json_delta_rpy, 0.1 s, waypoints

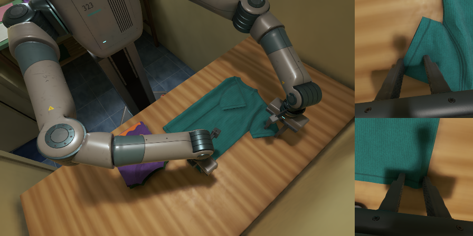R 684 -75 814, 0 0 -100, 100 -3 0, 37. L 783 263 815, 0 1 -100, -100 4 0, 40. Base. Camera 804 -192 1540, -43 23 -87, 64 76 -11

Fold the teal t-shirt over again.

{"right": {"position": {"x": 0.1, "y": -0.1, "z": -3.3}, "rotation": {"roll": -0.2, "pitch": -0.3, "yaw": 0.2}}, "left": {"position": {"x": -0.2, "y": -0.3, "z": -2.4}, "rotation": {"roll": -0.1, "pitch": 0.1, "yaw": 0.0}}, "base": {"forward": -0.7, "left": -0.1, "turn_left": 0.0}}
